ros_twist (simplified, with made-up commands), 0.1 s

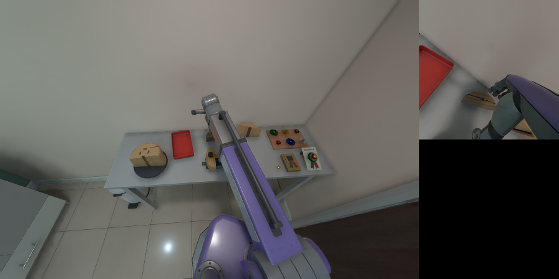R 580 383 171, -19 -15 -97, 92 31 -23, 80, tips 15 0 122, 21 95 122, 4 95 123, -13 95 120, -28 95 102. Base. Camera 27 197 789, 58 20 -79, 33 -94 0

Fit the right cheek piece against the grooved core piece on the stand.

twist: {linear: {x: 0.129, y: -0.188, z: -0.019}, angular: {x: -0.52, y: -0.42, z: 0.09}}
gripper: {position: 0.080}
thumb: {thumb_x: 0.000, thumb_y: 0.000, thumb_z: 0.000}
index: {index_x: 0.000, index_y: 0.000, index_z: 0.000}
middle: {middle_x: 0.000, middle_y: 0.000, middle_z: 0.000}
ring: {ring_x: 0.000, ring_y: 0.000, ring_z: 0.000}
little: {little_x: 0.000, little_y: 0.000, little_z: 0.000}
cmd_vel: {linear: {x: 0.000, y: 0.000}, angular: {z: 0.00}}
